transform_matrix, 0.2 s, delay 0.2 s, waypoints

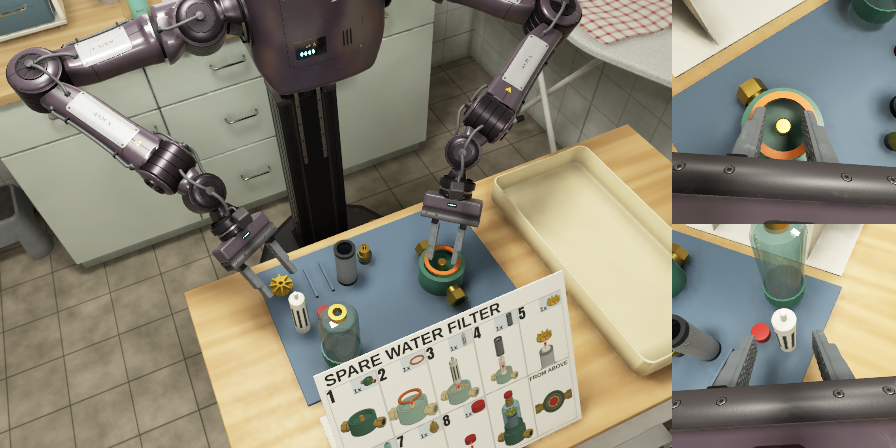R 480 -253 143, 61 35 -71, 50 -87 0, 56. L 527 69 89, 49 -42 -76, -65 -76 0, 36. Base. Camera 1099 -322 1046, -60 19 -78, 38 92 -7
right matrix: 0.615 0.496 0.614 0.480 0.348 -0.868 0.353 -0.253 0.708 -0.003 -0.706 0.143; gripper: 0.056
left matrix: 0.576 -0.653 0.491 0.527 -0.501 -0.757 -0.419 0.069 0.645 -0.005 -0.764 0.089; gripper: 0.036
base: 0.000 0.000 0.000

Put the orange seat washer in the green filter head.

right matrix: 0.610 0.495 0.618 0.480 0.347 -0.869 0.354 -0.252 0.712 -0.001 -0.702 0.143
left matrix: 0.576 -0.654 0.490 0.527 -0.502 -0.757 -0.419 0.070 0.645 -0.004 -0.764 0.087; gripper: 0.038
